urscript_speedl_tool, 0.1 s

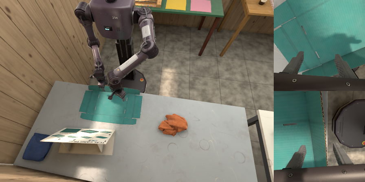R -323 1175 678, 0 100 0, 12 0 99, 61. L -166 1087 530, 1 100 1, -79 0 61, 71. Base. Camera 1231, -2 88 47, 100 3 0

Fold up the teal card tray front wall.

speedl(in_tool([0.000, 0.000, 0.000, 0.00, 0.00, 0.00]), a=5) # right
rq_move(113) # right
speedl(in_tool([0.014, 0.020, 0.062, -0.01, 0.03, -0.59]), a=5) # left
rq_move(94) # left
set_base([0.000, 0.000, 0.00])
